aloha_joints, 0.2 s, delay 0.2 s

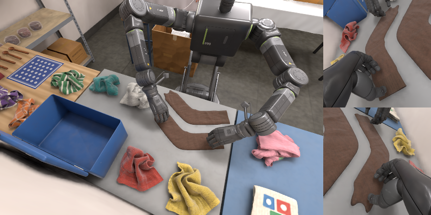R joints -46 144 26 94 -24 19 133, 569 -210 817, 0 0 -100, 66 75 0, 40, tips 15 19 125, 21 75 126, 4 74 125, -13 75 122, -28 77 109. L joints 90 24 -77 58 104 -66 -47, 639 82 819, 0 0 -100, -26 97 0, 40, tips 15 -20 125, 21 -74 125, 4 -74 125, -12 -75 122, -27 -77 109. Torso joints 182. Base. Camera 964 -108 1514, -53 -14 -84, -25 97 0
[1.567, 0.415, -1.350, 1.019, 1.814, -1.146, -0.816, 0.41, 0.015, -0.020, 0.125, 0.021, -0.074, 0.125, 0.004, -0.074, 0.125, -0.012, -0.075, 0.122, -0.027, -0.077, 0.109, -0.798, 2.512, 0.461, 1.643, -0.410, 0.335, 2.313, 0.42, 0.015, 0.019, 0.125, 0.021, 0.075, 0.126, 0.004, 0.074, 0.125, -0.013, 0.075, 0.122, -0.028, 0.077, 0.109, 0.182, 0.000, 0.000, 0.000]

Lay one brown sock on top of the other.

[1.564, 0.419, -1.350, 1.026, 1.812, -1.143, -0.814, 0.42, 0.015, -0.020, 0.125, 0.021, -0.075, 0.125, 0.004, -0.074, 0.125, -0.012, -0.075, 0.122, -0.027, -0.077, 0.109, -0.800, 2.510, 0.459, 1.648, -0.411, 0.330, 2.311, 0.41, 0.015, 0.020, 0.124, 0.020, 0.074, 0.125, 0.004, 0.074, 0.125, -0.013, 0.075, 0.122, -0.028, 0.077, 0.109, 0.182, 0.000, 0.000, 0.000]
